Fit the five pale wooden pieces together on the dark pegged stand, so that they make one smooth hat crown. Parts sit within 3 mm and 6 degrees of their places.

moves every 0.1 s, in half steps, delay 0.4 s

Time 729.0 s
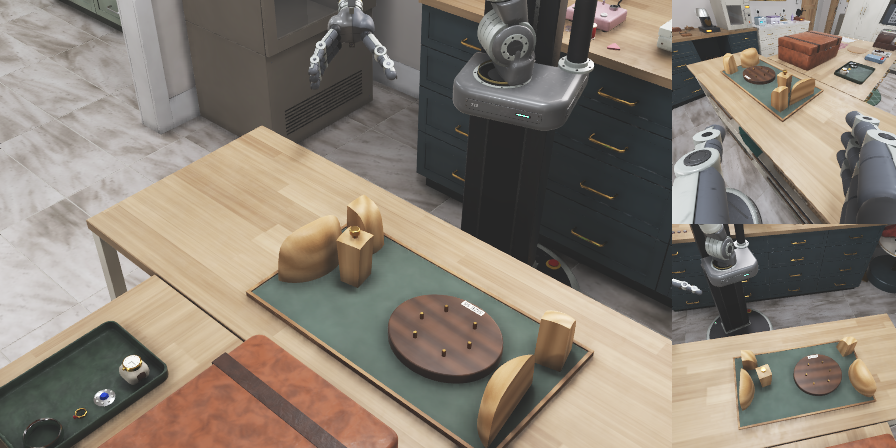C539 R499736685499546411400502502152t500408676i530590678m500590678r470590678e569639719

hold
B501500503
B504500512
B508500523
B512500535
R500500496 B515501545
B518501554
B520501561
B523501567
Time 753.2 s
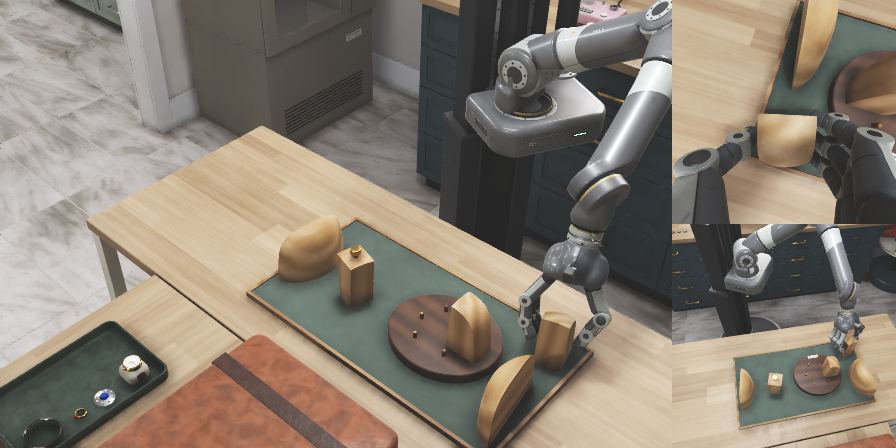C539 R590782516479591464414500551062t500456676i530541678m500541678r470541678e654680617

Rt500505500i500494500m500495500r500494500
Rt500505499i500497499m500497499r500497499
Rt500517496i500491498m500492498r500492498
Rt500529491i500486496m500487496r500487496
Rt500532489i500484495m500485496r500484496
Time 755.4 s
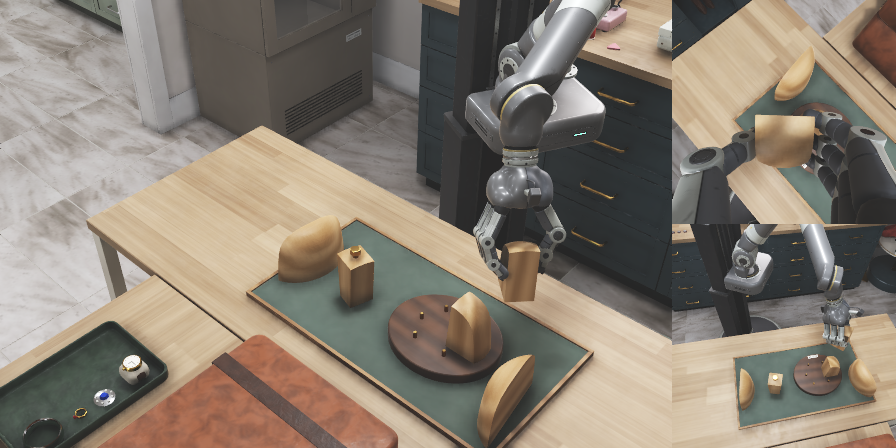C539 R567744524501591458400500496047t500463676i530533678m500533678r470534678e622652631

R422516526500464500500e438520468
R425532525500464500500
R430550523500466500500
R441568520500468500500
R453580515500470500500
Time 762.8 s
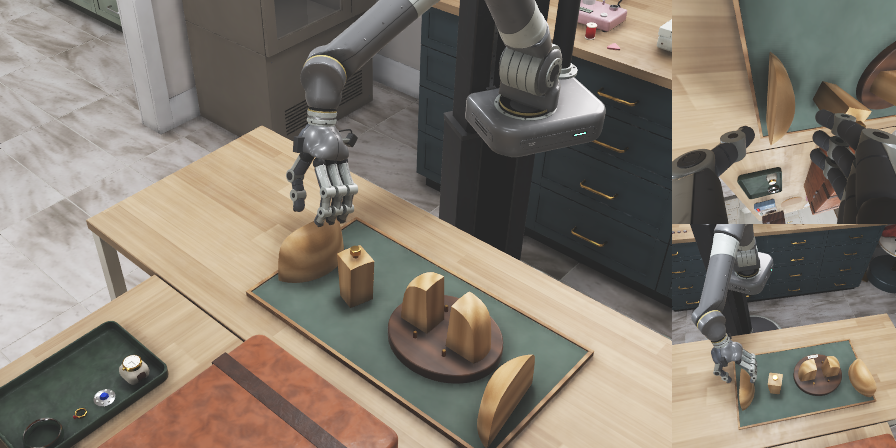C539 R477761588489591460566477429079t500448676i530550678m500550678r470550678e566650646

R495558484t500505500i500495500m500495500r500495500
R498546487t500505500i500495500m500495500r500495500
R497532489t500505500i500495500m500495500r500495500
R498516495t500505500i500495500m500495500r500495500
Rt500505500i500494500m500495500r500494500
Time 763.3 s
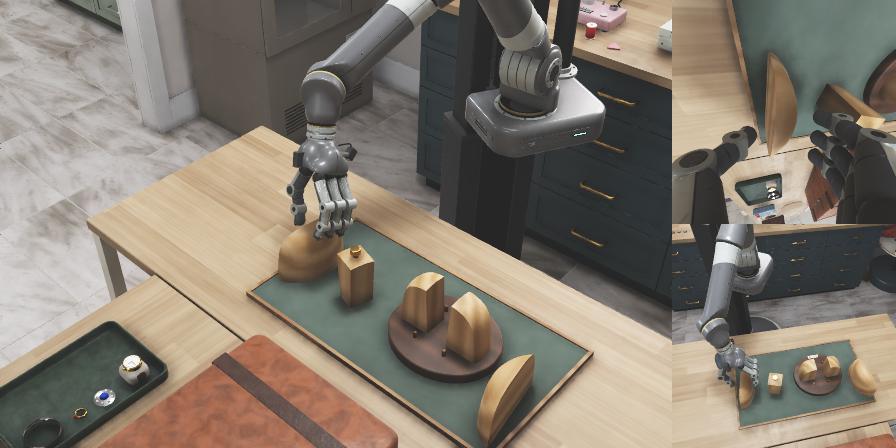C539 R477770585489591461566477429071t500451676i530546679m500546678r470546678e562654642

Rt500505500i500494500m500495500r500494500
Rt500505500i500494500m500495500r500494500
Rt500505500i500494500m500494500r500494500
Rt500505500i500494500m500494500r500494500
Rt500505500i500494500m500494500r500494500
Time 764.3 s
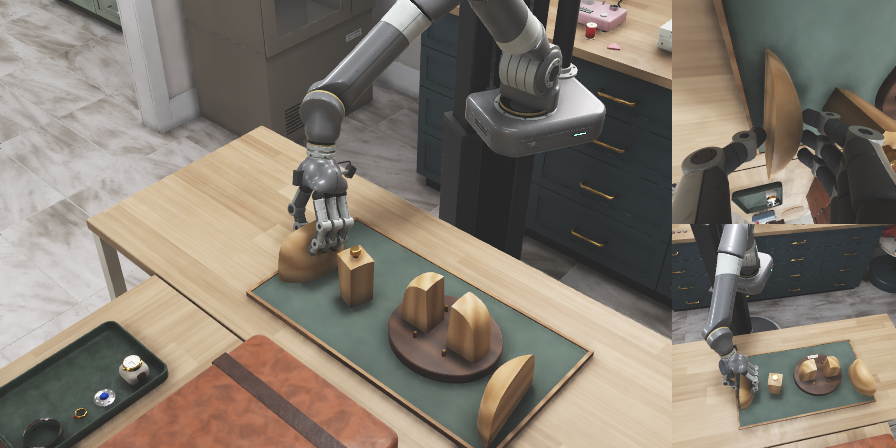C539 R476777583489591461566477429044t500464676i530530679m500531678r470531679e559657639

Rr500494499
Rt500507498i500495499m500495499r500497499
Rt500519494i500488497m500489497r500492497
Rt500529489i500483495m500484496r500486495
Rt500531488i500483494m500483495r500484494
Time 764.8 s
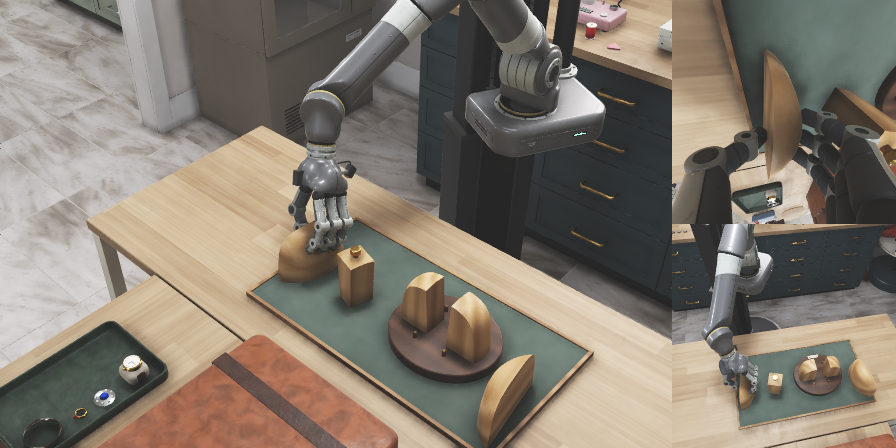C539 R476777583489591461566477429040t500465676i530528679m500528678r470523679e559657639

hold
hold
R500474500500504500500i500484495
R500446500500510500500
R504416497500516500500
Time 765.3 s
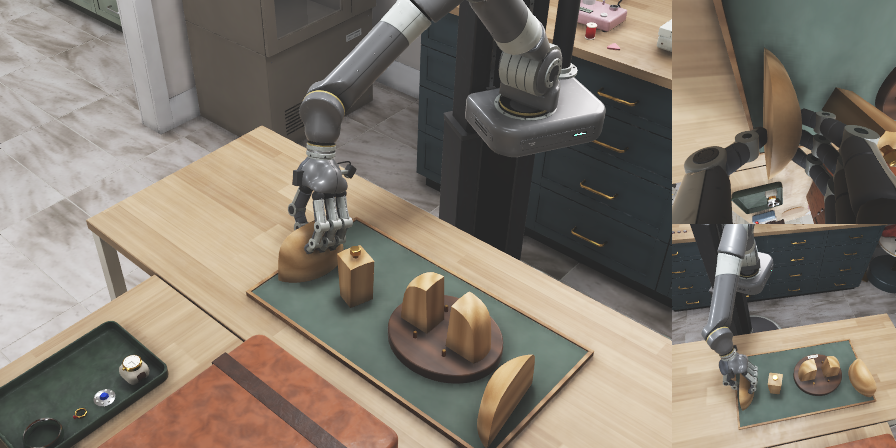C539 R476777583489591461566477429036t500467675i530525678m500526678r470521678e559657639

R506400494500522500500
R511394481500528500500
R519400465500532500500
R527412446500534500500e562486484
R536426431500534500500
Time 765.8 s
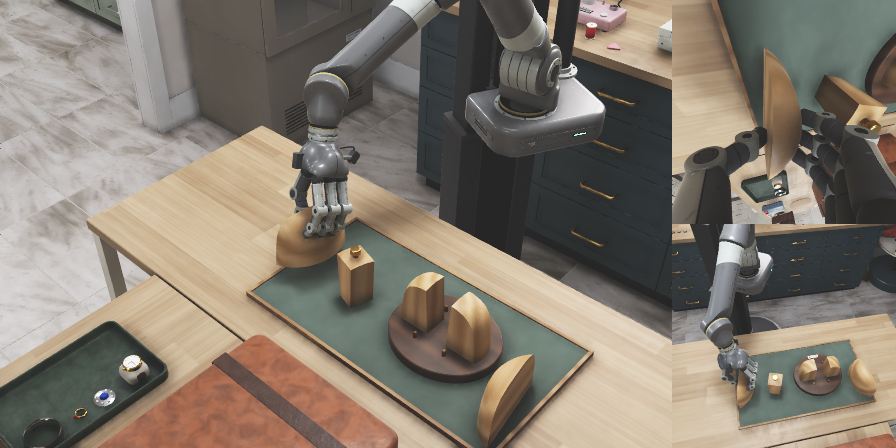C539 R477764583485591462559477423035t500467675i530525678m500526678r470521678e565653641

R542446420502536501500
R543458418500538500500
R544470417500536500500
R545480418500536500500
R546490416500536500500
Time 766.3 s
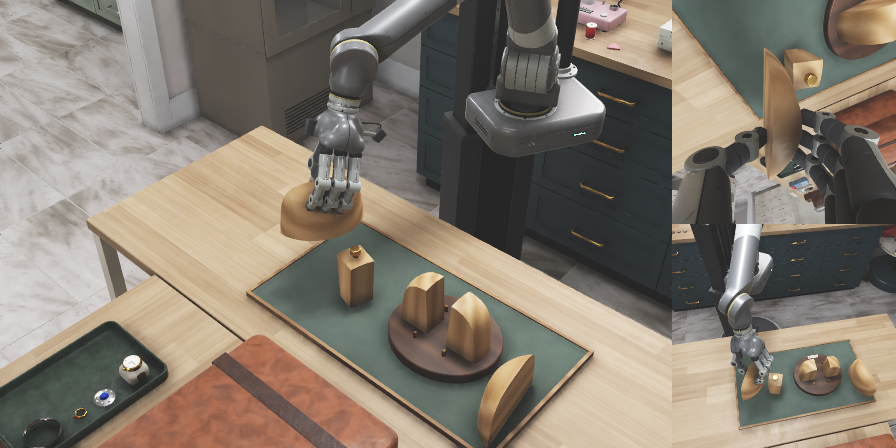C539 R483740569474591468532477408035t500467675i530525678m500526678r470521678e581647640

R549496415500536500500
R548502417500536500500e539554425
R550508418500536500500
R552516417500536500500
R554524418500536500500
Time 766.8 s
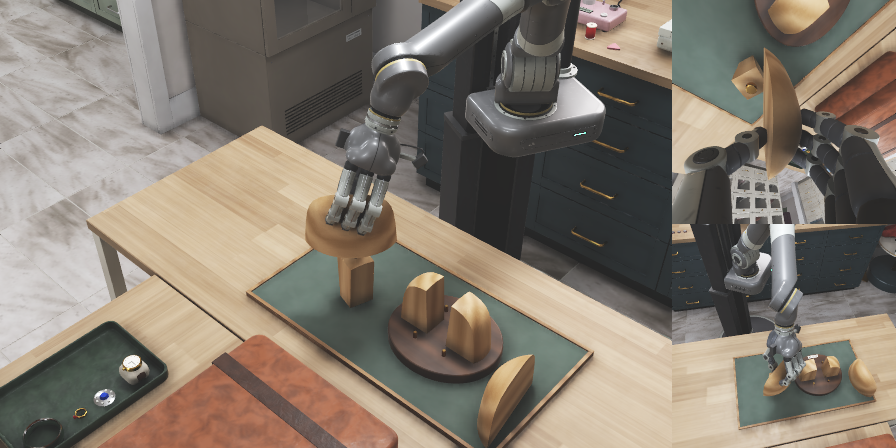C539 R496735547465591479498477403035t500467675i530525678m500526678r470521678e593654626

R557536422500536500500
R560546428499534502500
R561560442497532501500
R560570462498528499500
R547570489498522499500
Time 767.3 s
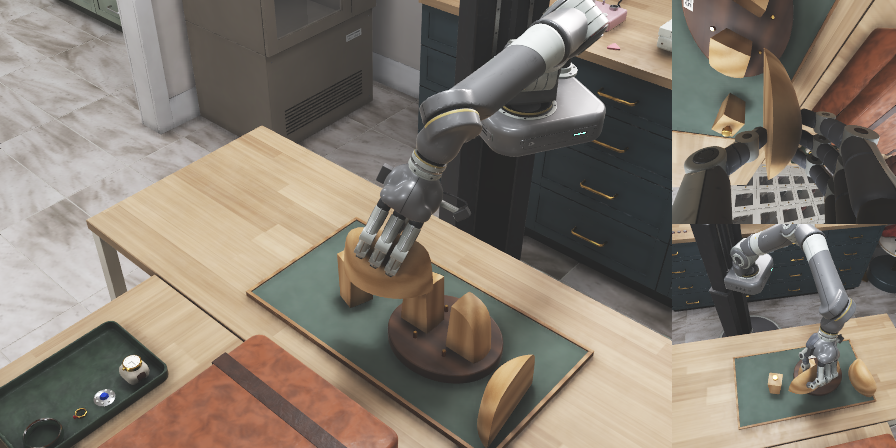C539 R511739524460592494464478409035t500467675i530525678m500526678r470521678e601671606

R535564510500518500500
R523548520500512500500
R515532515498506499500e526508498
R507514508e515506497
Re503500499
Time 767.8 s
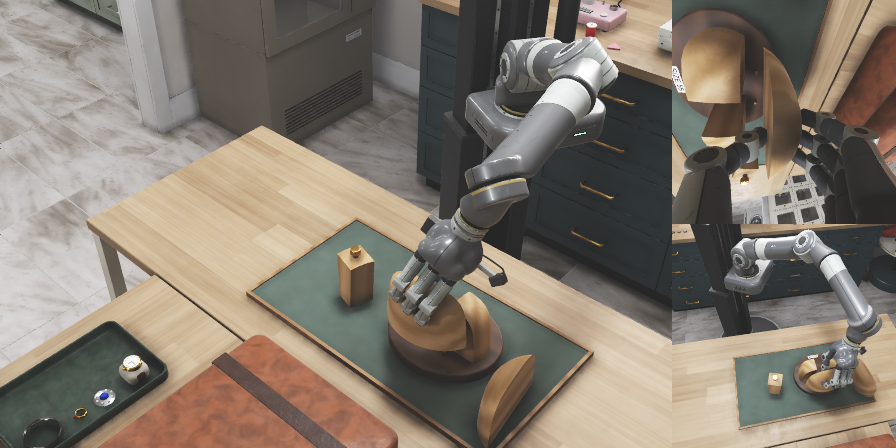C539 R526758514459591504441477423035t500467675i530525678m500526678r470521678e606689594

R502498501500500500500
hold
hold
R501500503
R503504506
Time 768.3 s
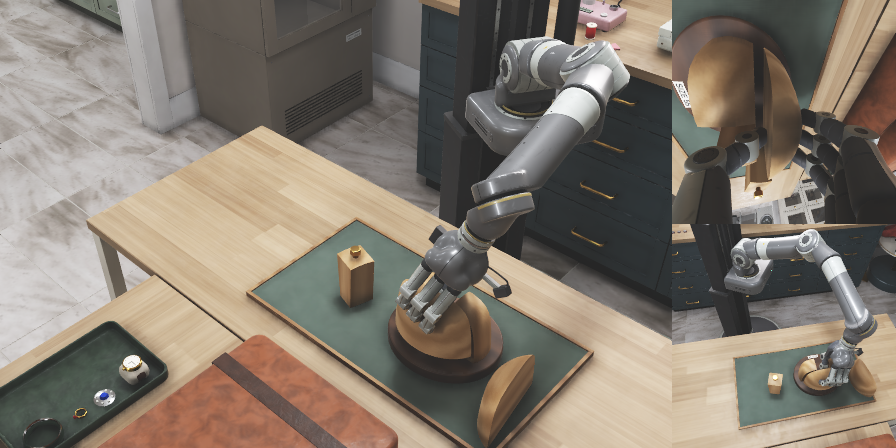C539 R528764516460591506437477426035t500467675i530525678m500526678r470521678e612691594

R506506506
R506504506502502501500
R505504507
R503506506
R504506505
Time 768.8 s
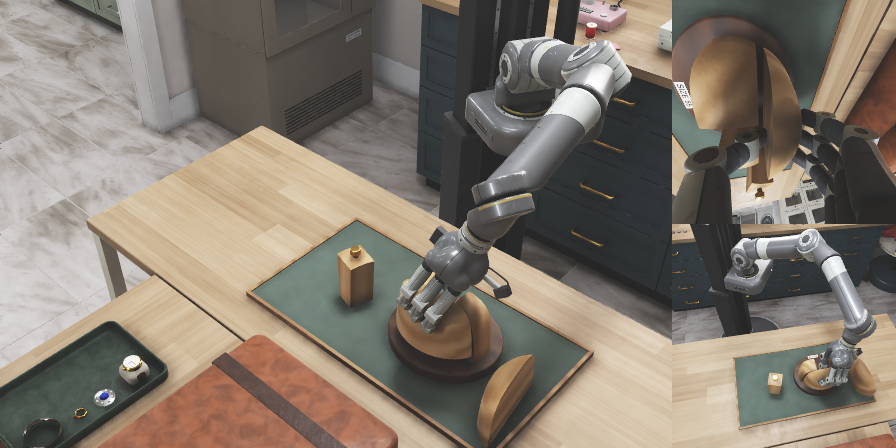C539 R529765517460591506437477426035t500467675i530525678m500526678r470521678e612691594

R504506505501500498500
R504506502
R502508501
R502510501
R502508501
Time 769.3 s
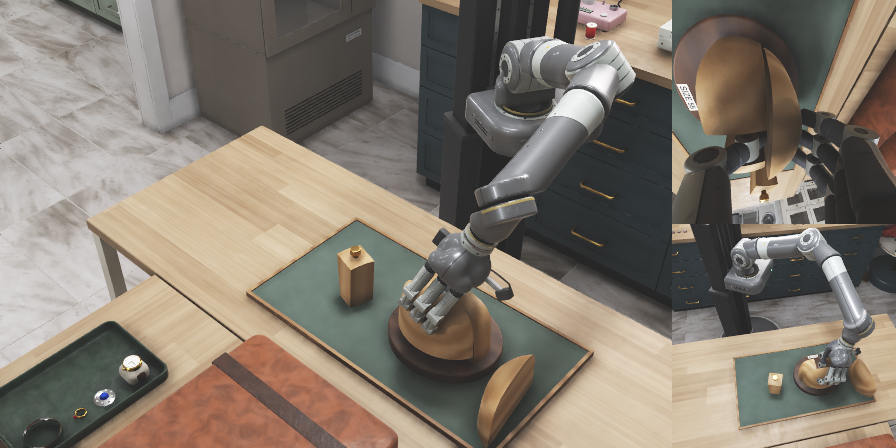C539 R530767519460591507437477426035t500467675i530525678m500526678r470521678e614691594

R500508500
R499508502
R499508502m500483495
R502508501
hold
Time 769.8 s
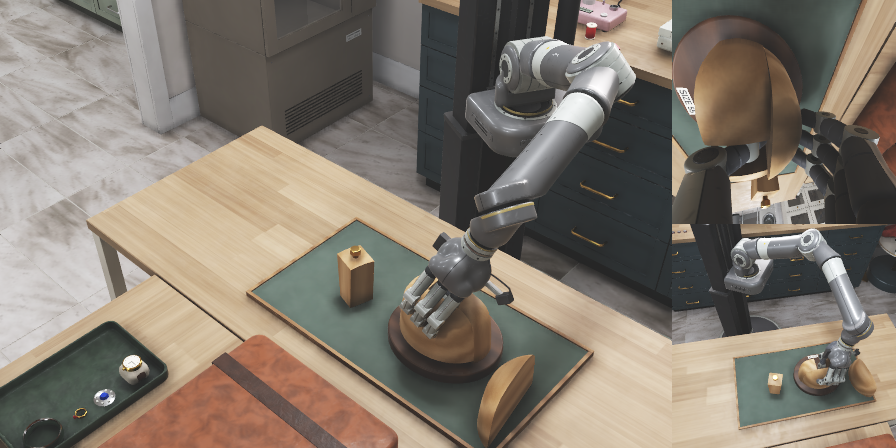C539 R531770519460591507437478426035t500467675i530525678m500526678r470521678e614692594

hold
hold
R500502500t500523492i500488497m500487496r500489496
Rt500508498i500496499m500496499r500496499
Rt500499500i500501500m500501500r500501500
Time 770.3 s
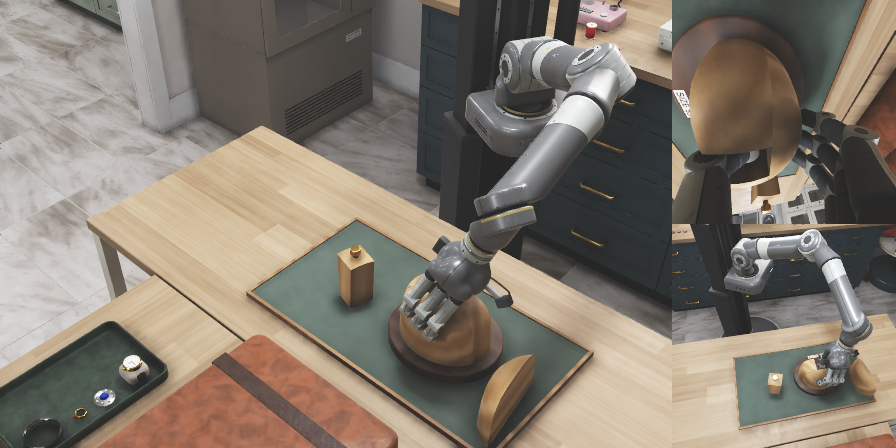C539 R531772519460591507437478426035t500467675i530525678m500526678r470521678e615693594

Rt500498500i500502500m500502500r500502500
Rt500497500i500503500m500503500r500503500
Rt500496500i500504500m500504500r500504500
R500500500t500487500i500514500m500513500r500518500
R500494500t500481500i500521500m500520500r500525500
R505478498497504501500t500486500
R513456498493510501500t500493500i500510500m500510500
R522430498488518498500
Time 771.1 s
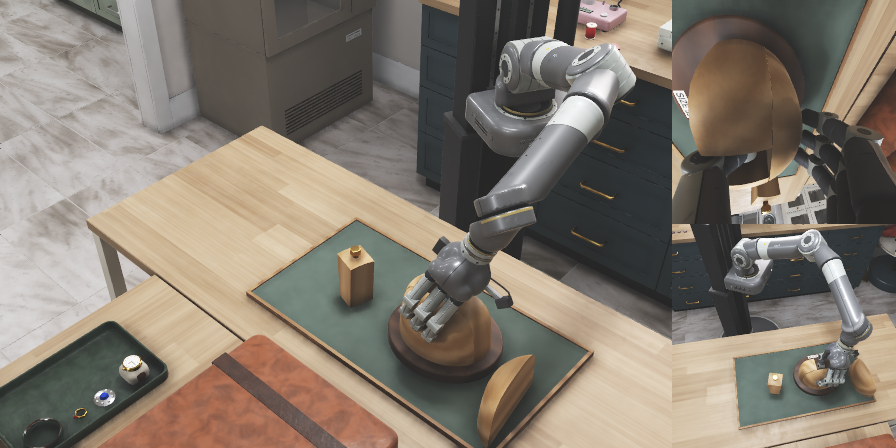C539 R531772519460591507437478426044t500463676i530530678m500531678r470525678e615693594

R524412497483524498500
R525408496481528497500
R527414497480528496500
R526422494480530496500
R527426492481530494500
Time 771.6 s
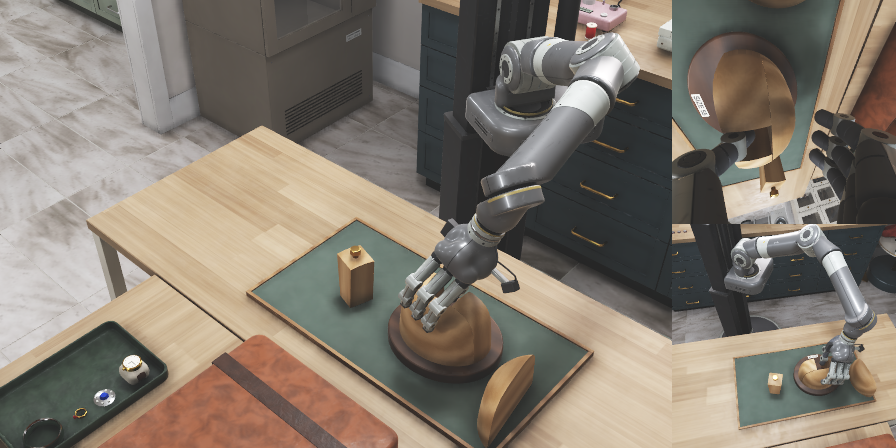C539 R534760518461592504429473435077t500449676i530549678m500549678r470549678e616688596

R527430488481530494500e504488509
R528436486481530494500
R533442482483530493500
R538446477482530492500
R540458469482530492500
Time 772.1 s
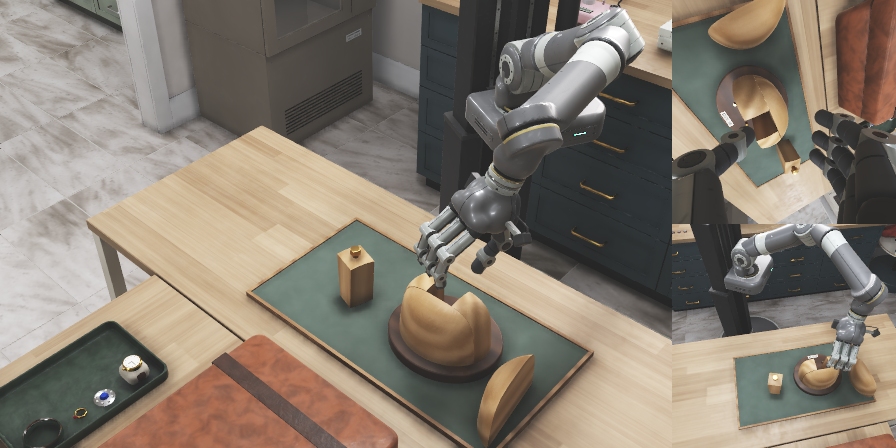C539 R542737516466594496413467463077t500449676i530549678m500549678r470549678e618679602

R544470462482530492500
R543492455482530490500
R540512451482530490500
R533534452482530490500
R527550455482530490500
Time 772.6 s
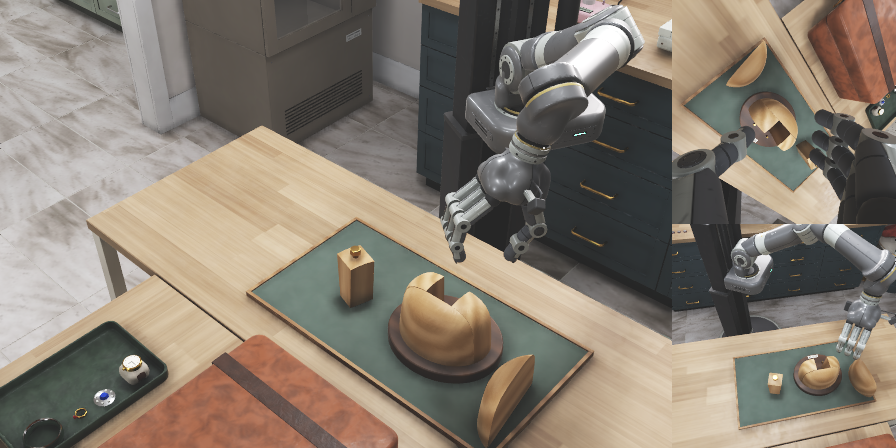C539 R552723510470595489405469497077t500449676i530549678m500549678r470549678e619678603

R518564462482530490500
R510572465482528488500
R504578468482528488500e519534486
R499586472483528489500e522540485
R497584476485524490500
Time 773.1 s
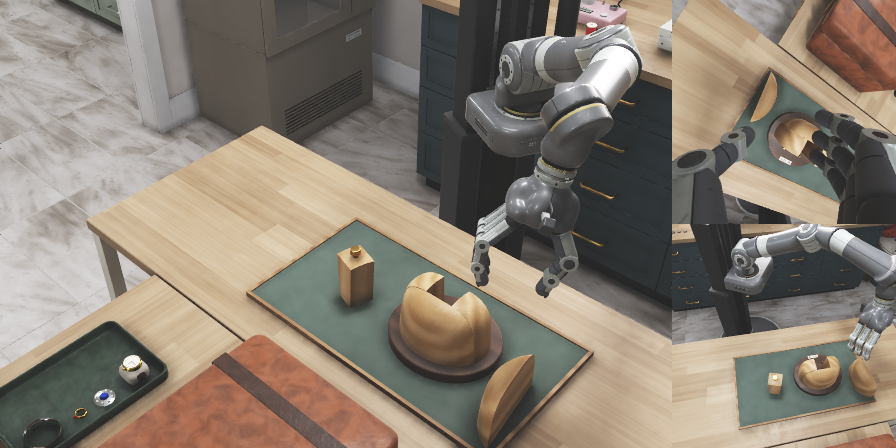C539 R562731497474595482407480530077t500449676i530549678m500549678r470549678e618685598

R494572481489520491500
R491554488491514495500
R492540493495508497500
R499520497
hold
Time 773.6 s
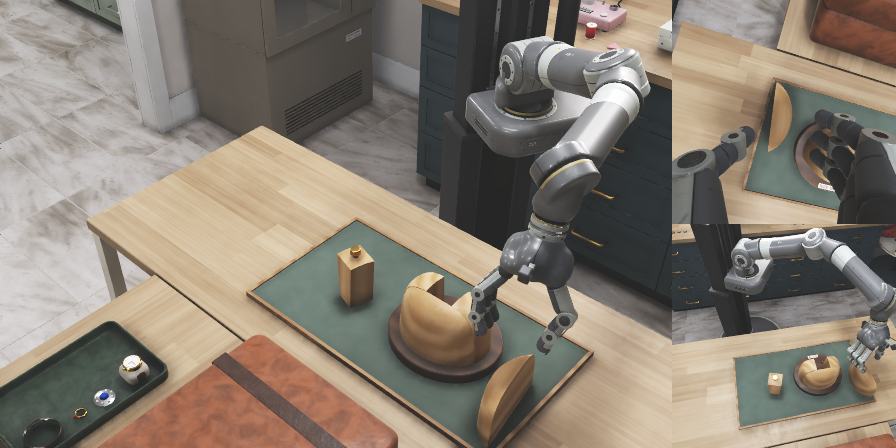C539 R563753489479594474416496555077t500449676i530549678m500549678r470549678e622695594

hold
R496524495t500504500i500496500m500496500r500496500
R492550489t500505500i500495500m500495500r500495500
R492564486498500499500t500505500i500495500m500495500r500495500
R491560488t500505500i500495500m500495500r500495500
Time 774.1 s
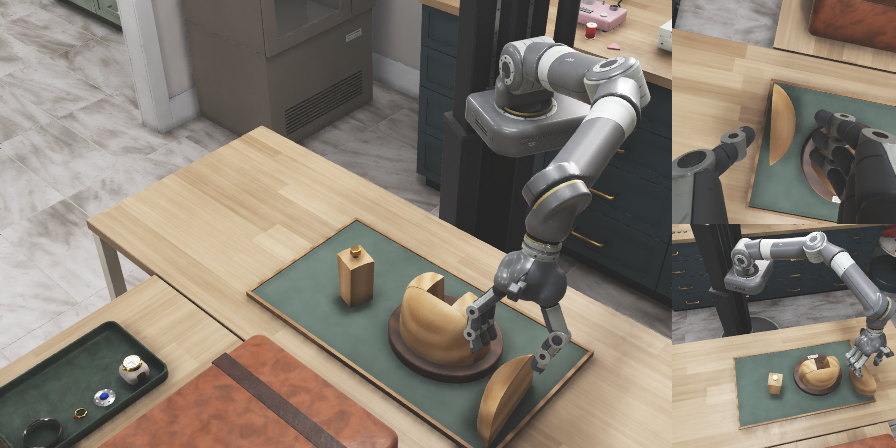C539 R561760487479594473419500559077t500449676i530549678m500549678r470549678e623699593

R493546492t500505500i500495500m500495500r500495500
R494532494t500505500i500495500m500495500r500495500
R497516496t500505500i500495500m500495500r500495500
Rt500505500i500494500m500495500r500495500
Rt500505500i500494500m500495500r500495500
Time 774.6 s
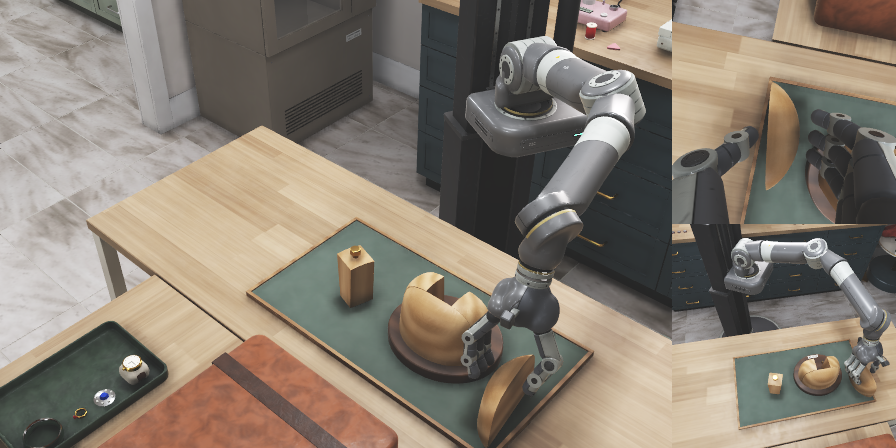C539 R559774484480594472419500559066t500454676i530543678m500543678r470543678e621705590

Rt500505500i500494500m500495500r500495500
Rt500505500i500494500m500495500r500495500
Rt500505500i500494500m500495500r500495500
Rt500505500i500494500m500495500r500495500
Rt500505500i500494500m500495500r500495500
